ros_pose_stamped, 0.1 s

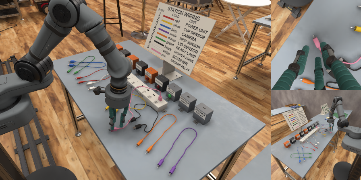R 432 -228 55, -8 7 -99, 16 99 5, 32. Base. Camera 178 -742 694, 45 64 -62, 82 -57 0
pose: {position: {x: 0.4315, y: -0.2276, z: 0.0546}, orientation: {x: -0.079, y: -0.995, z: -0.030, w: 0.044}}
gripper: {position: 0.0320}
base: {forward: 0.0000, left: 0.0000, turn_left: 0.000}

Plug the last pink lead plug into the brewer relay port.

pose: {position: {x: 0.4321, y: -0.2267, z: 0.0306}, orientation: {x: -0.106, y: -0.992, z: -0.022, w: 0.064}}
base: {forward: 0.0000, left: 0.0001, turn_left: 0.000}
